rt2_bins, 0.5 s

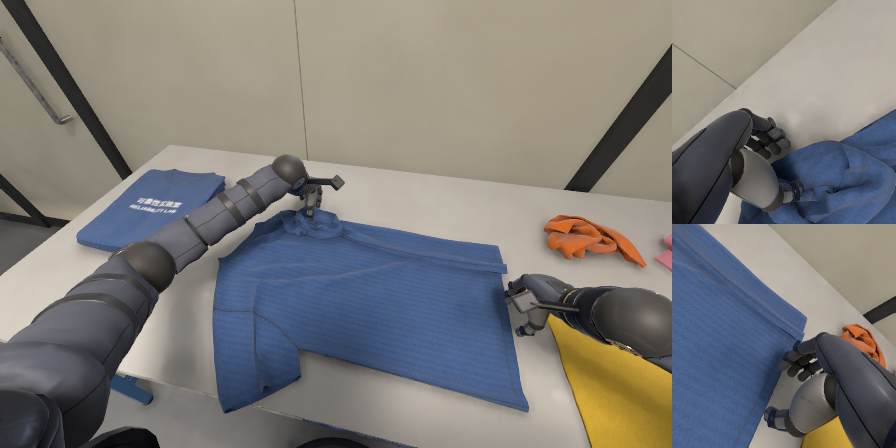R 441 -270 869, 0 0 -100, 100 1 0, 47, tips 15 16 124, 21 78 125, 4 78 125, -12 79 121, -28 81 110. L 681 200 839, 0 0 -100, -100 -1 0, 42, tips 15 -19 124, 21 -75 125, 4 -75 125, -13 -76 122, -28 -78 109. Base. Head 12 45. Camera 130 17 1358, 69 15 -71, 21 -98 0

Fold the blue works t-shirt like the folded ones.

0 128 128 128 128 128 128 129 128 128 128 128 128 128 128 128 128 128 128 128 128 128 128 128 128 124 128 128 128 154 128 125 128 128 130 128 128 129 128 128 133 128 128 132 128 128 128 128 128 128
